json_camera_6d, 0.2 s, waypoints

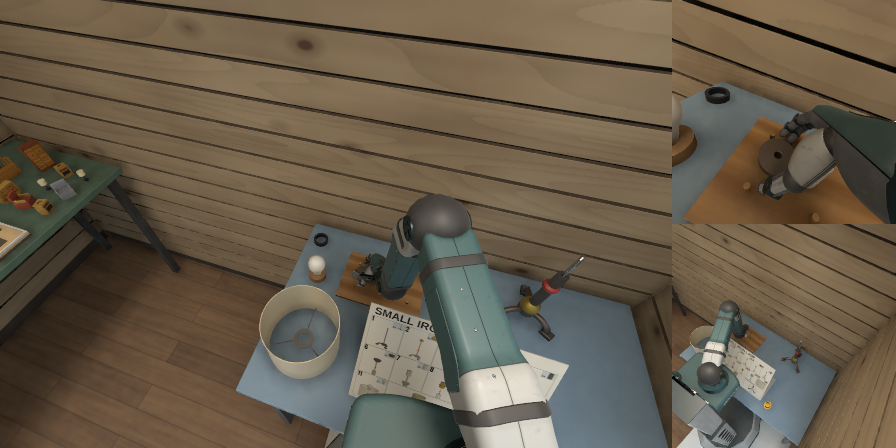R 94 162 1047, -39 45 80, 37 -72 59, 71, tips 15 3 124, 24 89 125, 6 90 125. Base. Camera 1692, 0 -63 -78
{"arm": {"position": [0.094, 0.162, 1.047], "rotation": [-0.841, -0.527, -0.118, 0.370, -0.721, 0.587], "gripper": 0.071, "thumb": [0.015, 0.003, 0.124], "index": [0.024, 0.089, 0.125], "middle": [0.006, 0.090, 0.125]}, "base": [0.000, 0.000, 0.000]}

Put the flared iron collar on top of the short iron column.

{"arm": {"position": [0.094, 0.164, 1.050], "rotation": [-0.842, -0.528, -0.116, 0.372, -0.721, 0.585], "gripper": 0.071, "thumb": [0.015, 0.003, 0.124], "index": [0.024, 0.090, 0.125], "middle": [0.006, 0.090, 0.125]}, "base": [0.000, 0.000, 0.000]}
